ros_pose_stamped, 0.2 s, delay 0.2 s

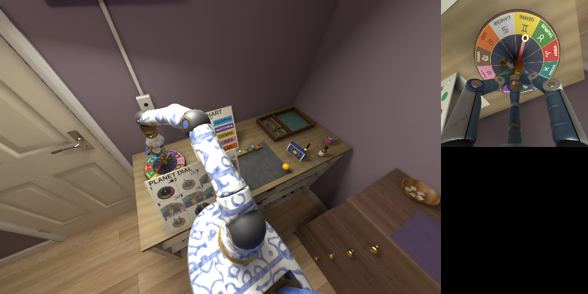R 637 147 136, -1 1 -100, 89 45 0, 20, tips 0 -17 145, 16 9 146, -16 10 146. Base. Camera 8 113 808, 56 -33 -76, -50 -87 0
pose: {position: {x: 0.6365, y: 0.1468, z: 0.1360}, orientation: {x: -0.526, y: -0.850, z: -0.002, w: 0.005}}
gripper: {position: 0.0204}
thumb: {thumb_x: 0.0000, thumb_y: -0.0174, thumb_z: 0.1455}
index: {index_x: 0.0162, index_y: 0.0092, index_z: 0.1457}
middle: {middle_x: -0.0158, middle_y: 0.0097, middle_z: 0.1456}
base: {forward: 0.0000, left: 0.0000, turn_left: 0.000}

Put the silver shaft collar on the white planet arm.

pose: {position: {x: 0.6384, y: 0.1527, z: 0.1348}, orientation: {x: -0.526, y: -0.851, z: -0.005, w: 0.003}}
gripper: {position: 0.0057}
thumb: {thumb_x: 0.0000, thumb_y: 0.0070, thumb_z: 0.1312}
index: {index_x: -0.0137, index_y: -0.0083, index_z: 0.1230}
middle: {middle_x: 0.0139, middle_y: -0.0078, middle_z: 0.1236}
base: {forward: 0.0000, left: 0.0001, turn_left: 0.000}
